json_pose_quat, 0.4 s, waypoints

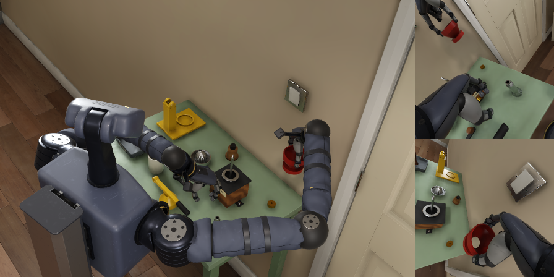R 630 -250 273, 0 0 -100, 77 63 0, 72, tips 15 4 124, 24 91 126, 6 92 125, -10 42 56, -22 42 51. L 398 -71 131, 0 1 -100, -81 58 0, 35, tips 15 -22 124, 24 -71 126, 6 -72 125, -10 -40 66, -22 -39 60. Base. Camera -521 -722 1449, 59 42 -68, 62 -78 5
{"right": {"position": [0.630, -0.250, 0.273], "rotation": [0.001, 0.428, 0.904, 0.000], "gripper": 0.072, "thumb": [0.015, 0.004, 0.124], "index": [0.024, 0.091, 0.126], "middle": [0.006, 0.092, 0.125], "ring": [-0.010, 0.042, 0.056], "little": [-0.022, 0.042, 0.051]}, "left": {"position": [0.398, -0.071, 0.131], "rotation": [0.004, -0.458, 0.889, 0.004], "gripper": 0.035, "thumb": [0.015, -0.022, 0.124], "index": [0.024, -0.071, 0.126], "middle": [0.006, -0.072, 0.125], "ring": [-0.010, -0.040, 0.066], "little": [-0.022, -0.039, 0.060]}, "base": [0.000, 0.000, 0.000]}

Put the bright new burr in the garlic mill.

{"right": {"position": [0.630, -0.250, 0.274], "gripper": 0.058, "thumb": [0.016, 0.031, 0.122], "index": [0.023, 0.078, 0.126], "middle": [0.006, 0.079, 0.124], "ring": [-0.011, 0.043, 0.056]}, "left": {"position": [0.376, -0.143, 0.130], "rotation": [-0.001, -0.408, 0.913, -0.001], "index": [0.024, -0.072, 0.126], "little": [-0.021, -0.039, 0.060]}}
